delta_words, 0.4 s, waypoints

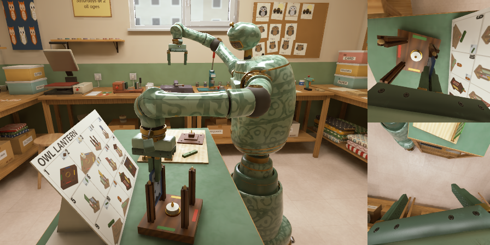R -43 85 1541, -1 100 -2, -88 -2 -48, 110. L -82 342 550, 0 100 -1, -97 0 23, 3. Base. Camera 481, 0 31 95, 100 0 0

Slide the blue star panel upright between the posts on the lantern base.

R right 0 L left 1 down 23 tipaway 0 close 3 B500500500
